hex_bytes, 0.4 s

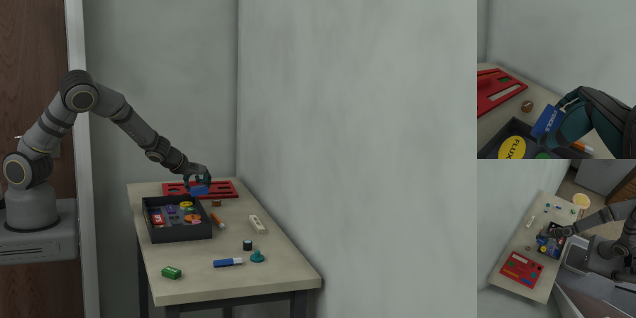R -116 607 1797, 6 91 41, 97 -15 18, 35, tips 13 5 105, 13 69 105, 5 38 53. Base. Camera 703, 0 28 96, 100 -1 0

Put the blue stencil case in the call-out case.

8796347CA9E08102D8C10800800800800800800800800800800800800
